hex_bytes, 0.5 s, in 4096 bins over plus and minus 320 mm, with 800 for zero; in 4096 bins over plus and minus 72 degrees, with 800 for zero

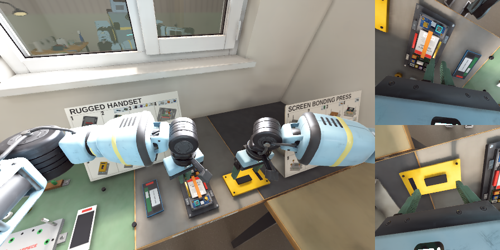R 221 473 266, 0 100 0, -95 0 -30, 88. L -12 443 228, 0 100 0, -89 0 -46, 15. Base. Head -3 41. Camera 536, 0 66 75, 100 0 0

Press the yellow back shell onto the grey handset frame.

80080080080080080033C643B147F98097FB40CC82800800800800800
